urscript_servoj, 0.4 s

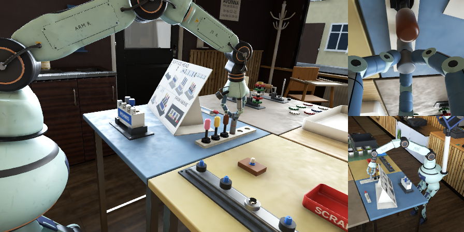R joints 21 50 59 14 51 -81, 651 -214 97, 24 6 -97, 57 80 19, 18, tips 0 -16 146, 14 8 146, -16 9 146. Torso joints 256. Base. Camera -114 -675 378, 65 69 -33, 74 -67 4
servoj([0.3593, 0.8656, 1.0378, 0.2416, 0.8977, -1.4209])
rq_move(223)
set_thumb([0.000, -0.016, 0.146])
set_index([0.014, 0.008, 0.146])
set_middle([-0.016, 0.009, 0.146])
set_torso([0.256])
set_base([0.000, 0.000, 0.0000])

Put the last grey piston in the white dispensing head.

servoj([0.3602, 0.8529, 1.0326, 0.2392, 0.9143, -1.4169])
rq_move(205)
set_thumb([0.000, 0.014, 0.124])
set_index([-0.024, -0.014, 0.110])
set_middle([0.021, -0.012, 0.112])
